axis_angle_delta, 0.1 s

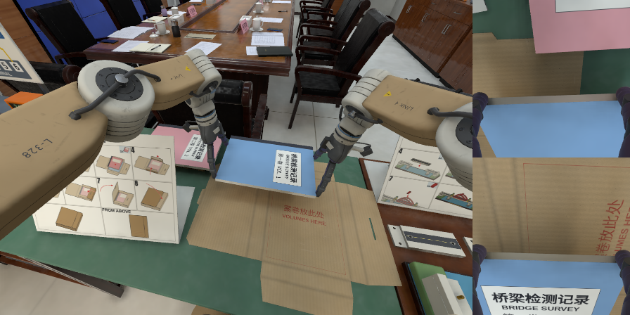R 541 -145 88, 0 17 -99, -100 0 0, 126, tips 0 -74 146, 0 74 146. L 540 166 89, 0 -19 -98, 100 0 0, 126, tips 0 75 146, 0 -74 147. Base. Head 13 46. Camera 103 13 566, 68 15 -72, 22 -98 0

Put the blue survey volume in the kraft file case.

right position: -0.1 1.0 0.1; rotation: 0.96 0.04 0.28 0.8; thumb: 0.0 0.0 0.1; index: 0.0 -0.1 0.1
left position: 0.0 -0.7 0.1; rotation: -1.00 0.02 0.05 1.1; thumb: 0.0 0.1 0.0; index: 0.0 -0.1 0.0
base: 0.0 -0.4 0.0
head: -0.1 0.0
